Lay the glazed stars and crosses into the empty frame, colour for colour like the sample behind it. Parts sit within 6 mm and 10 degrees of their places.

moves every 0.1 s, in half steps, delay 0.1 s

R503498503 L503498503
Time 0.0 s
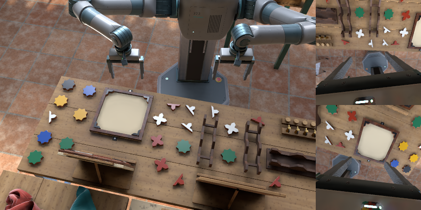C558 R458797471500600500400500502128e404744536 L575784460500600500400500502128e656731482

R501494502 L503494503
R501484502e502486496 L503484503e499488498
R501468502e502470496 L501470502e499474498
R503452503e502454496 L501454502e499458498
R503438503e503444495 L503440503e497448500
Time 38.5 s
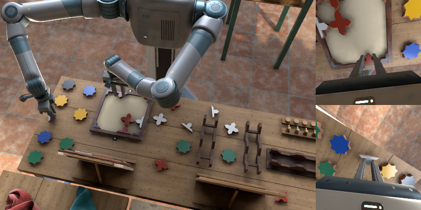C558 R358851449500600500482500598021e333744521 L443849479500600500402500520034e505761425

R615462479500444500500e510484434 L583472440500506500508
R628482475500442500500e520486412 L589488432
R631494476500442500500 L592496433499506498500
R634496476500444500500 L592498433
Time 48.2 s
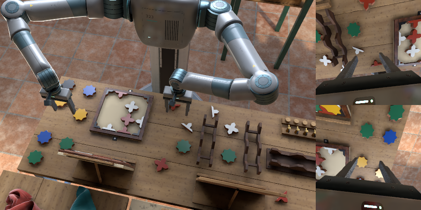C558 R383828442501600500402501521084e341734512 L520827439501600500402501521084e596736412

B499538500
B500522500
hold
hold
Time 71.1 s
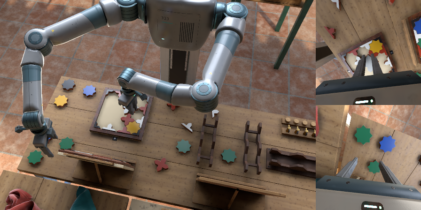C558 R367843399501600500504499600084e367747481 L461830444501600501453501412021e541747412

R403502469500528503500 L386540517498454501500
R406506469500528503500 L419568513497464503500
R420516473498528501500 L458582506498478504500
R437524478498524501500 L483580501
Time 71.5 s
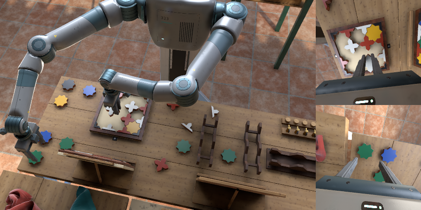C558 R351844394501600501520499598084e371751474 L443837446501600500477501403021e523753421

R461526488498516501500 L499560498500496503500
R481524496500508503500 L502540499
R494514502 L503520500
L503508503
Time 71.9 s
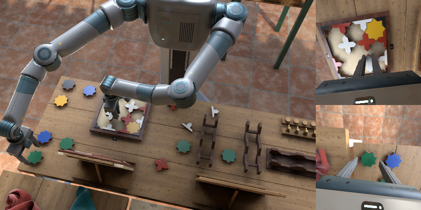C558 R344848392501600500529499596084e377756467 L441847446500600500480500402021e521760424

R503500503
hold
L503498500
hold
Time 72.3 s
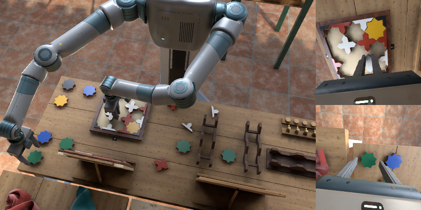C558 R344849392500600500529500596084e377757467 L441848446500600500480500402021e521761424

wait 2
R505494503 L504496502
R507492505 L507496502
hold
L504498502
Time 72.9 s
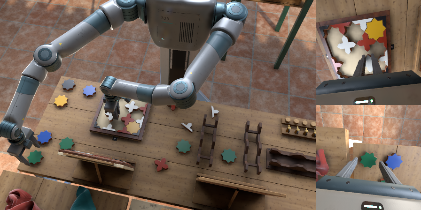C558 R344849392500600500529500596084e377756467 L441848446500600500479500402021e521760424

hold
hold
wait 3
R504508502 L504510502
R504520502500502500500 L504522502
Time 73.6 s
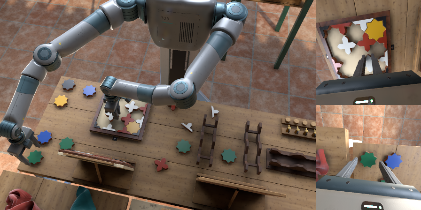C558 R344849392500600500529500596084e377756468 L442848446500600500479500402021e522761424

R504530502 L504532502
R503532503 L503534503
R504524505 L501524502
R504512505498500501474 L501512502500500500513
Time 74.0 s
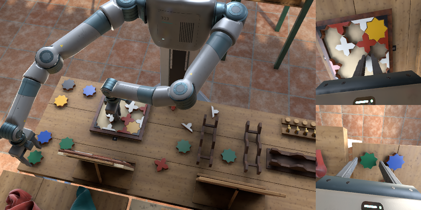C558 R344853392500600500530499595084e378759466 L442852446500600500480500402021e522763424

hold
hold
R503498503
R503494503 L501496502
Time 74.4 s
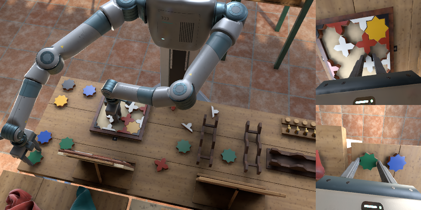C558 R344855392500600500530500595069e379760466 L442854446500600500480500402034e521764425

R503474503 L501474502
R507448505 L507450502498496501500
R527428514500502500500 L531436500498488501500
R553420526500506500500 L560438497500478500508
R587436541500508500500e449444561 L589454493500470500500
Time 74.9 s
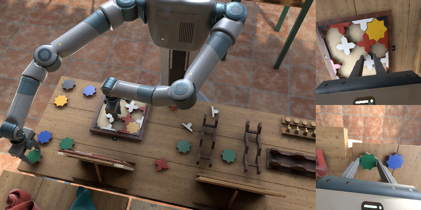C558 R345849392500600500530500595069e376756469 L443849446500600500481500402034e522761423

R612456552500510500500e453452566 L609470492500466500500
R630478561500512497500e461466562 L620486490500462500500
R638490564500512497500e470476551 L626494491502462499500
R641496564500512497500 L627498490502462499500
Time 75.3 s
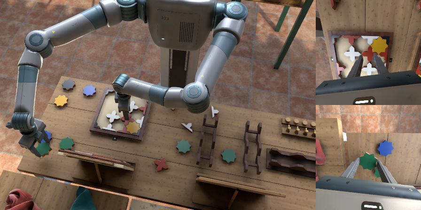C558 R360841399499600499535501594069e367747480 L458843445499600500499500400042e536757415

R641496564500512497500 L628498491502462499500
R641498564502512499500 L628500491502462499500
R641498564502512499500 L628498491502462499500
R641498564502512499500 L628498491500462497500
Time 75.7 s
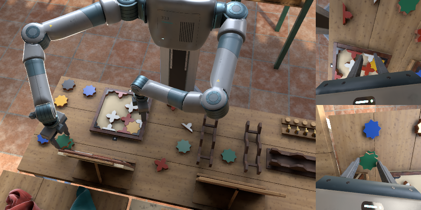C558 R382841409499600499541501591069e364744487 L478843443499600500520500402042e554757409

R641498564502512499500 L628498491499462498500
R639498563502512499500e509500482 L628500491499462498500e620496490
R639496563500510497500e512498474 L628500491500462500500
R639496563502510499500 L628498491502462499500
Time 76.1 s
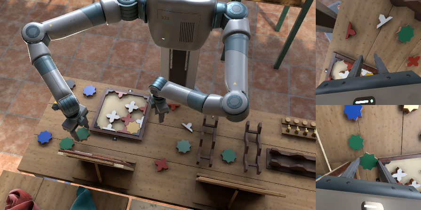C558 R404841418499600500547501588069e364745487 L498843441500600500541500409042e574757406

R639496563502510499500 L628498491502462499500
R634500562502512499500 L627502492502462499500
R626500559502512499500 L626504491500462500500
R609506552500510500500 L611514492499464498500
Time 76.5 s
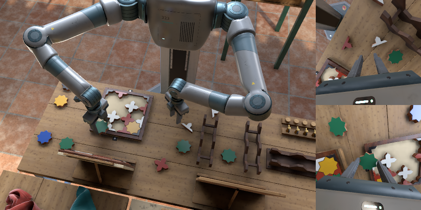C558 R426841428499600500552500585069e367745481 L519843439500600500559500419042e595757407

R590514542500508500500e531518450 L590524495499470498500e593512526
R560518528 L558530498500478497500
R533522517 L531528500
R512516508 L511520501
